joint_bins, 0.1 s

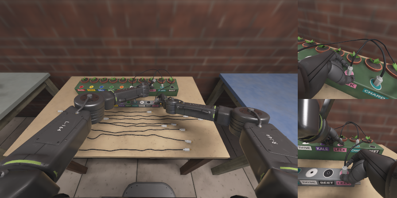R joints 66 31 -96 87 9 -42 128, 627 -47 858, 29 55 -78, 94 -33 12, 14, tips 13 20 105, 12 59 106, 5 36 60, -8 34 53, -18 33 47. L joints 74 6 -102 50 19 -36 145, 742 -16 899, 47 -60 -65, -80 -60 -3, 15, tips 13 -20 104, 12 -59 106, 6 -37 60, -8 -34 54, -18 -33 48. Torso joints 738. Base. Camera 135 0 1408, 68 1 -73, 1 -100 0

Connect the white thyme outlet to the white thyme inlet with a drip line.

133 134 125 136 131 126 129 45 128 128 128 128 128 128 128 128 128 128 128 128 128 128 128 135 137 125 143 133 125 126 47 128 128 128 128 128 128 128 128 128 128 128 128 128 128 128 128 128 128 128
